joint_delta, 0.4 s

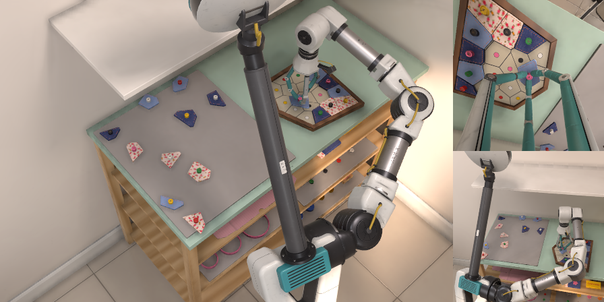R joints 158 55 -106 79 -74 107 107, 686 -339 61, 0 0 -100, -11 99 0, 10, tips 0 -10 200, 11 6 200, -10 6 200. Torso joints 14. Base. Camera -278 423 1445, 52 -26 -81, -45 -89 0

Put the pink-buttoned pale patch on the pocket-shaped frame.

R511524473424468508809490t500507498i489494496m511495496 B500500500
